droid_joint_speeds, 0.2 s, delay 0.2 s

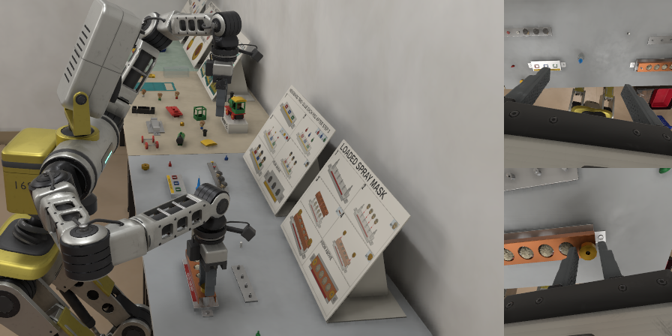R joints 105 65 -99 116 -83 91 28, 390 -276 60, 0 0 -100, 37 -93 0, 31. L joints 155 24 -122 82 -35 102 -134, 380 136 338, 0 0 -100, 0 -100 0, 110. Torso joints 271. Base. Camera 451 -1409 864, 1 91 -41, 100 2 7

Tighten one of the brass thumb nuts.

[-0.12, 0.02, 0.13, 0.01, -0.04, 0.03, -2.06, 0.71, 0.00, 0.00, 0.00, 0.00, 0.00, 0.00, 0.00, 0.00, 0.001, 0.000, 0.000, 0.00]
